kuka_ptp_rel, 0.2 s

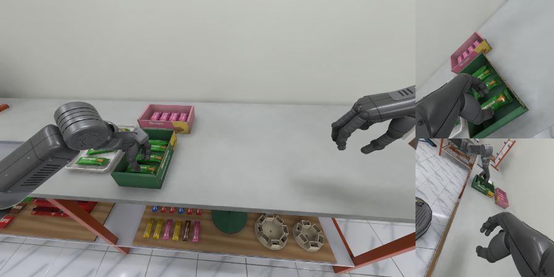R joints 85 61 -33 98 110 -99 -30, 472 -294 975, 2 4 -100, 31 95 4, 31, tips 15 24 125, 24 70 125, 6 70 125, -10 40 66, -21 39 59. L joints 73 54 -44 119 59 -95 46, 513 243 839, -9 1 -100, -99 7 9, 34, tips 15 -22 125, 24 -71 126, 6 -71 125, -10 -42 57, -22 -41 52. Torso joints 140. Base. Head 4 28. Camera 203 6 1220, 75 6 -66, 7 -100 -2

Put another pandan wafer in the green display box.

R: GRIP(31.5)
L: PTP_REL {A1 4.57, A2 -0.54, A3 1.95, A4 -2.23, A5 2.88, A6 -3.91, A7 -1.23}
L: GRIP(37.4)
L: SET_thumb({thumb_x -0.1, thumb_y 1.9, thumb_z -0.1})
L: SET_ring({ring_x 0.1, ring_y 0.2, ring_z 3.3})
L: SET_little({little_x -0.4, little_y 0.0, little_z 2.0})
